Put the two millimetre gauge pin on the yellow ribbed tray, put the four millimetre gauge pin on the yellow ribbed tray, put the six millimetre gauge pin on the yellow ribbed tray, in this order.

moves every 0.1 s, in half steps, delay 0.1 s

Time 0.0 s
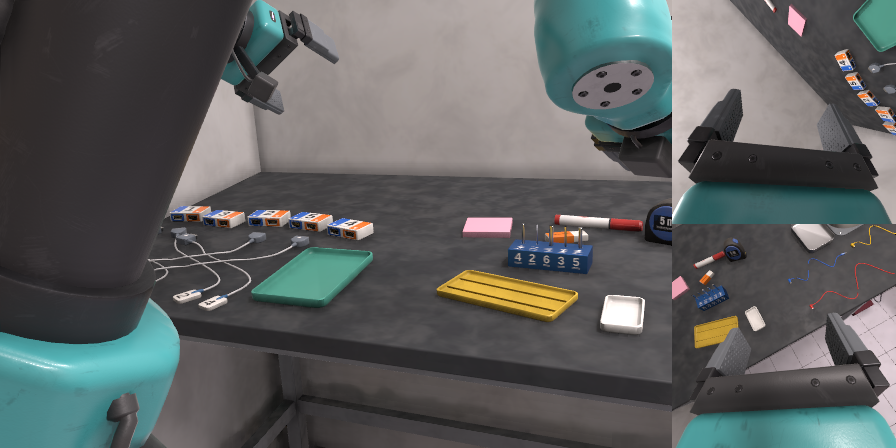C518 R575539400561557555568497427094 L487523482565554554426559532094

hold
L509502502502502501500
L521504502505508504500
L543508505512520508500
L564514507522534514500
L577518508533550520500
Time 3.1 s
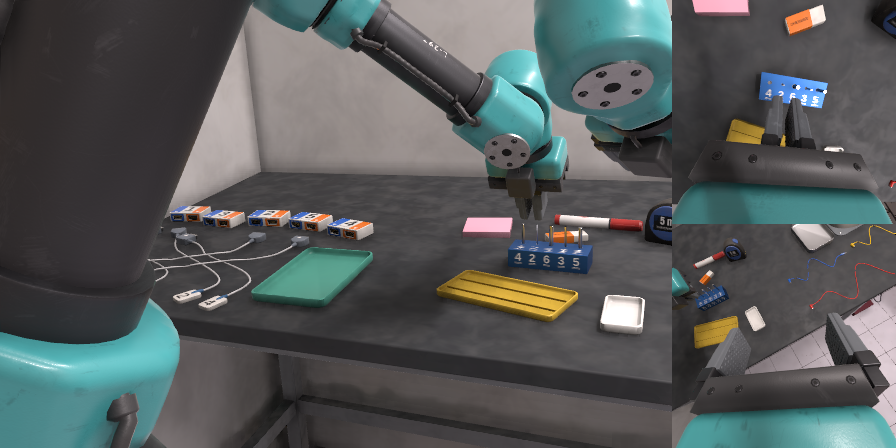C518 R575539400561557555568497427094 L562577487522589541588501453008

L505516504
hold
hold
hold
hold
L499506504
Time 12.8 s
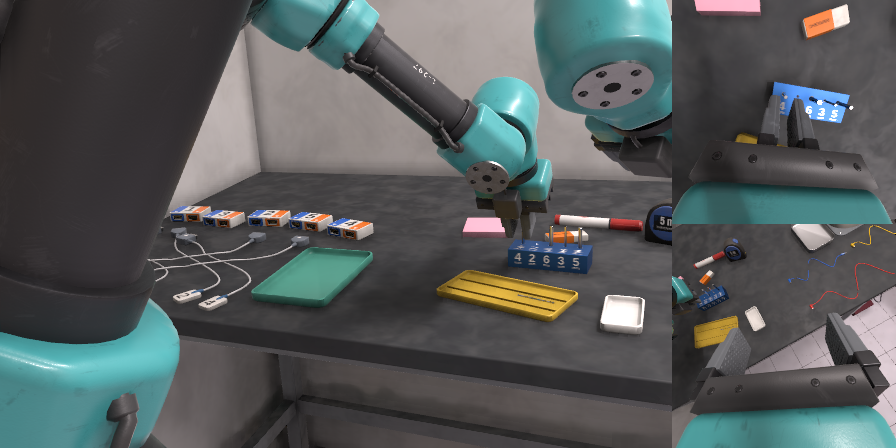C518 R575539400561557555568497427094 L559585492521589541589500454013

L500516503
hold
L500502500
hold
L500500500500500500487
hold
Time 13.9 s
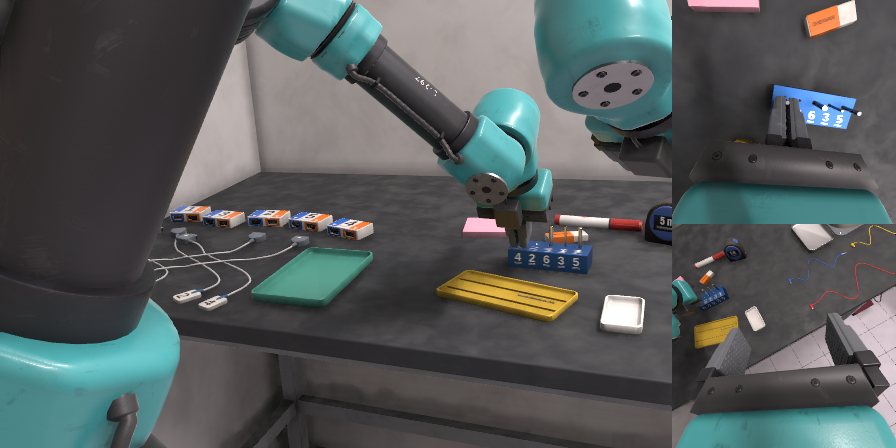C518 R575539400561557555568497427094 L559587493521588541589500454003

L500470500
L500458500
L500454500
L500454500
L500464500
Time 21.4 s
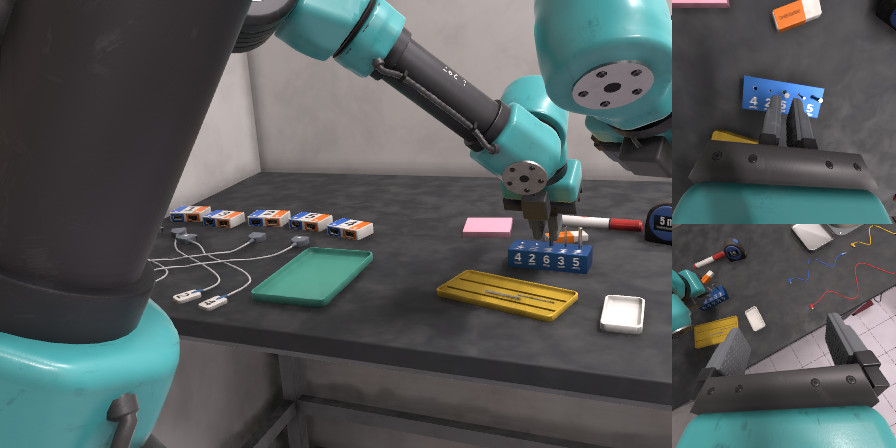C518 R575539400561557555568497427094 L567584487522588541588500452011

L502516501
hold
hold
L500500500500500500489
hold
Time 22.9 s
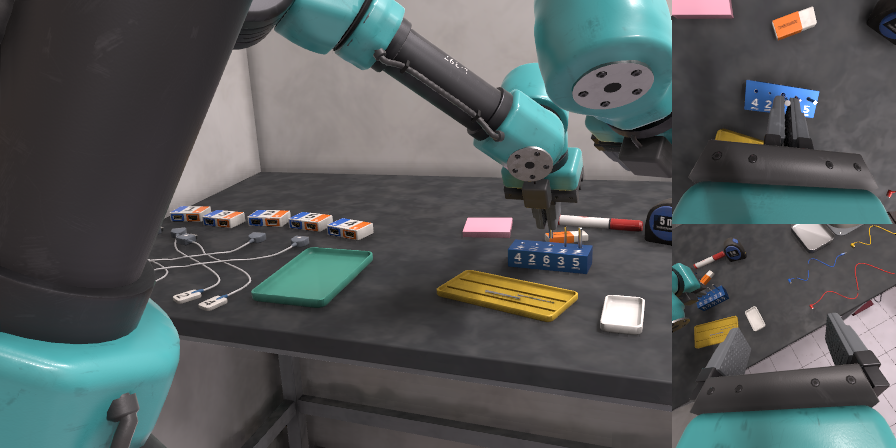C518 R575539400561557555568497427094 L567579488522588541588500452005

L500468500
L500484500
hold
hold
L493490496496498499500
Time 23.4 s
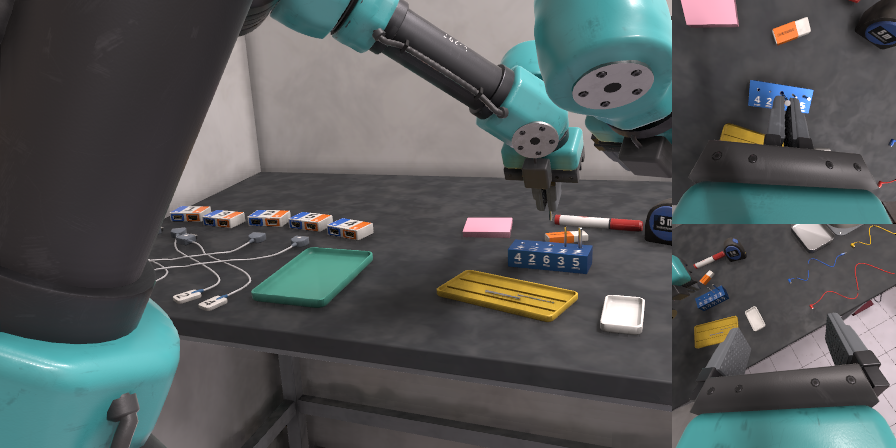C518 R575539400561557555568497427094 L568573488522588541588500452005

L483480489488492495500
L471476481471478491500
L464480475454464487500
L459482471440456484500
L459490471430452483500
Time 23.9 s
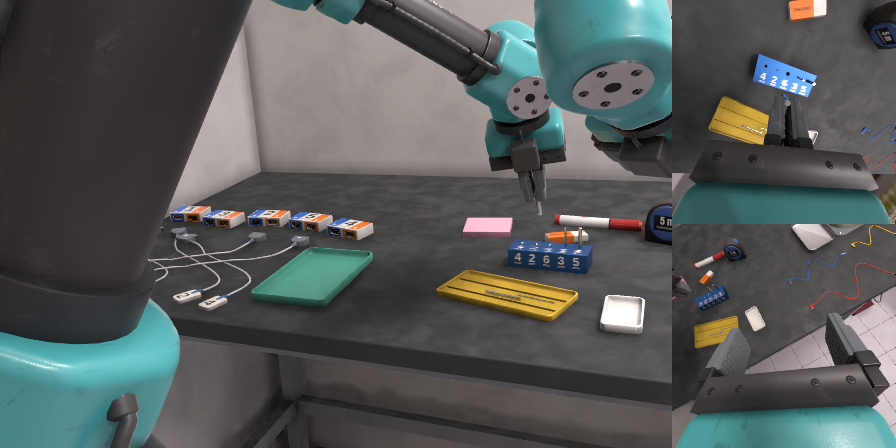C518 R575539400561557555568497427094 L561568484524595522595483473005

L460498474426450482500
L461502475426452482500
L460506479426454482500
L462514483426454482500
L460522485424452485500
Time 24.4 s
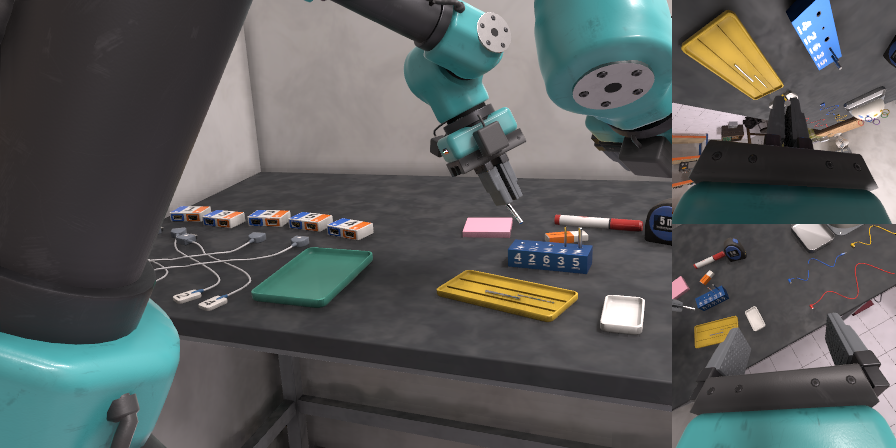C518 R575539400561557555568497427094 L550569477541587474589469534005

L460530485428456489500
L463544487438462492500
L467554490449468496500
L474560491465480502500
L483558496482492506500
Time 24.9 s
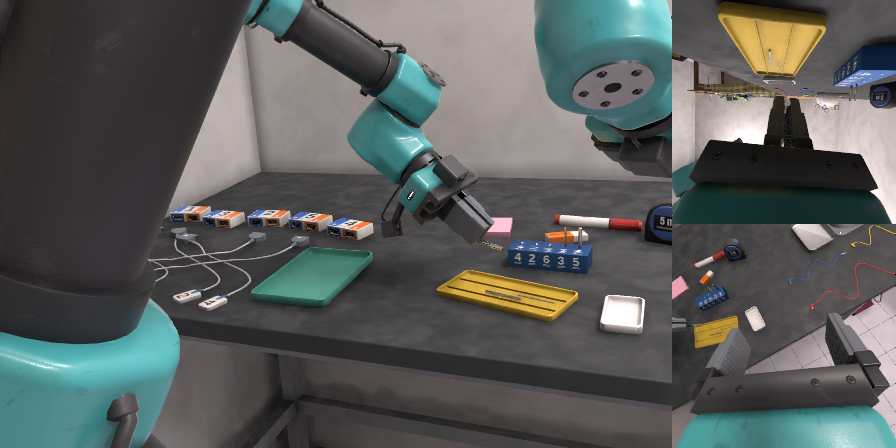C518 R575539400561557555568497427094 L541580473561561450567494574005

L493544496493498505500
L496528499497500503500
L498512499
L500504500
hold
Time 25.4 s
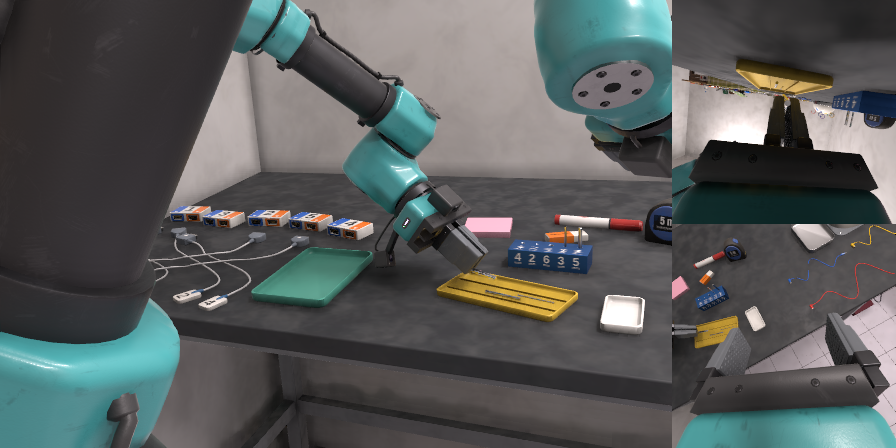C518 R575539400561557555568497427094 L539588473560560448566500575005

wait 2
L500506500
L500514500
L502516501
L502514501
L500508500500498500500
L500506500500498500510
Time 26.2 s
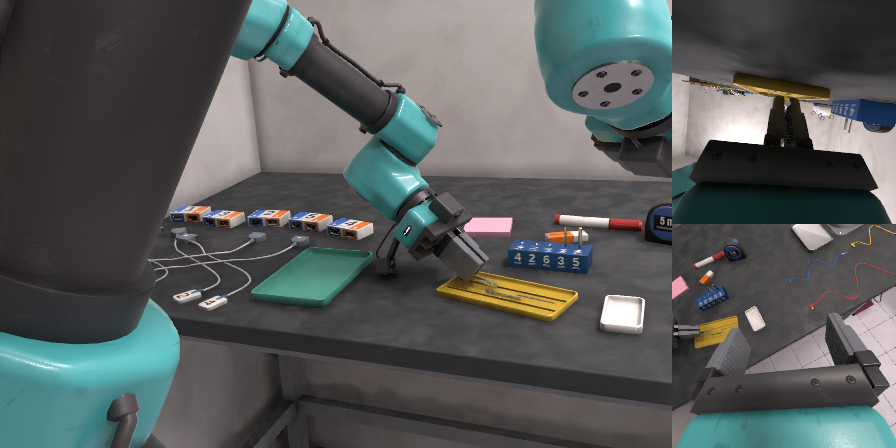C518 R575539400561557555568497427094 L539591473560560448566500575005

L500502500500500500505
hold
hold
hold
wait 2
L498484499501500498500
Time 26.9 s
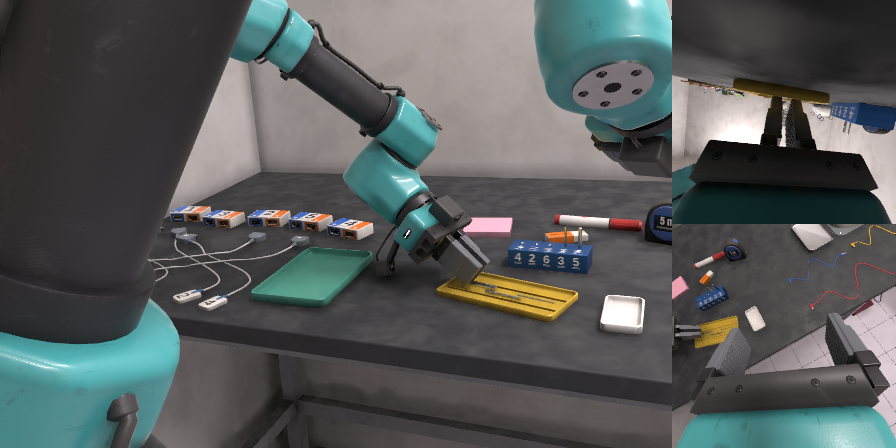C518 R575539400561557555568497427094 L539591473560560448565500576009

L495464496503500500540
L487436491509502508540
L478420486514504520540
L471416481523502532540
L468430478527500539540
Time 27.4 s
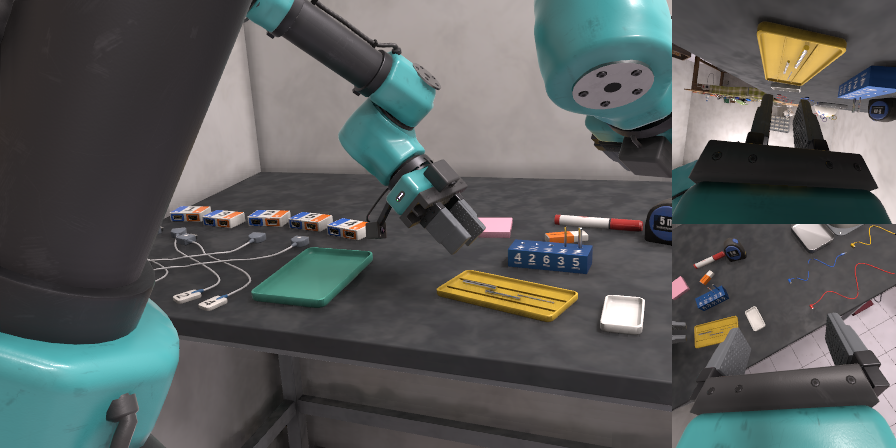C518 R575539400561557555568497427094 L536577471554570452567500575032

L473438480527498530540
L478450486522496521540
L484464491512498510539
L488476492506500505500
L494490498
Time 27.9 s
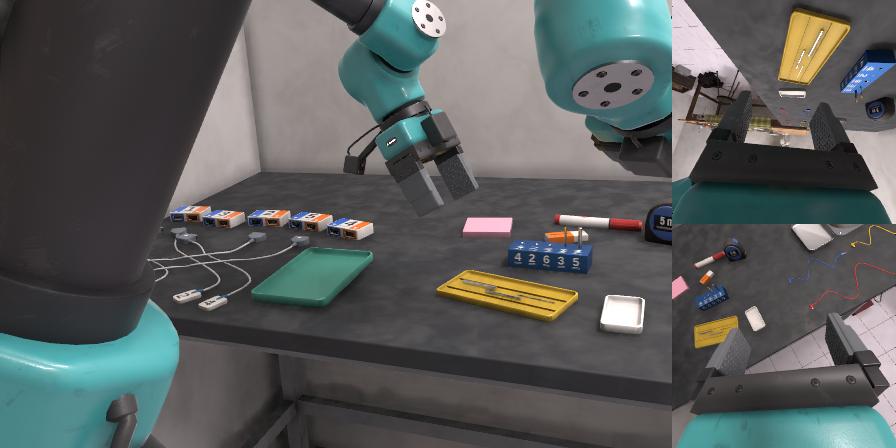C518 R575539400561557555568497427094 L530564466539586467565500576077

hold
hold
hold
hold
hold
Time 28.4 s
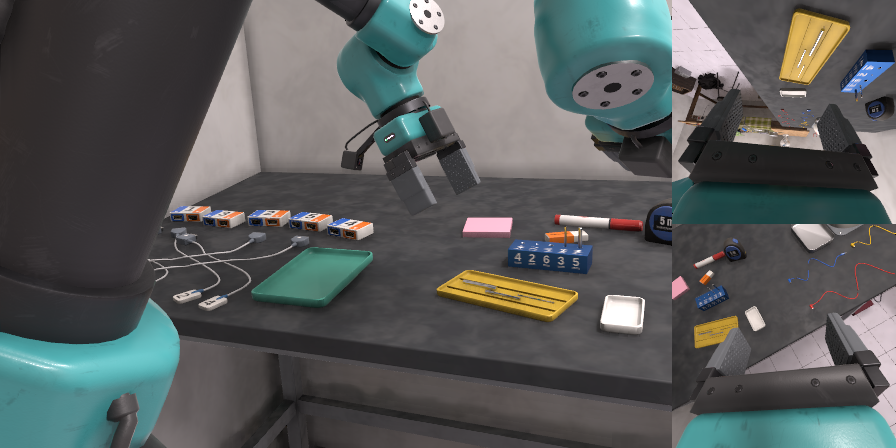C518 R575539400561557555568497427094 L529563466538587467565500576094

hold
hold
hold
hold
hold
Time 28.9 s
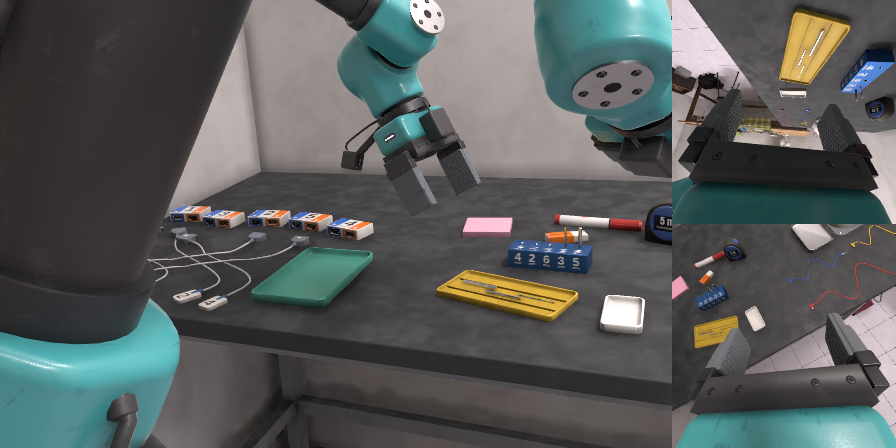C518 R575539400561557555568497427094 L529563466538587467565500576094

done
